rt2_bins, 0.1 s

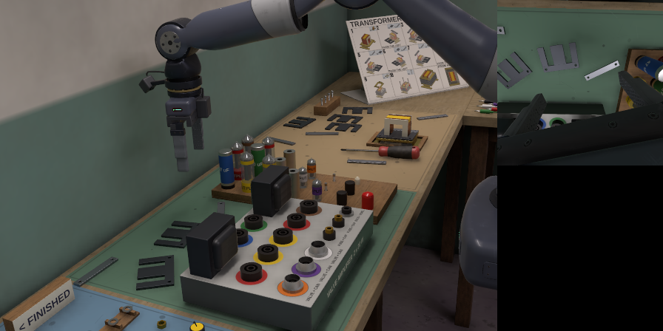R 680 108 956, 0 0 -100, 31 -95 0, 110. Base. Camera 91 951 1329, 45 -82 -37, -89 -46 -7

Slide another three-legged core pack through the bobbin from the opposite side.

0 133 140 115 129 128 121 0 128 128 128
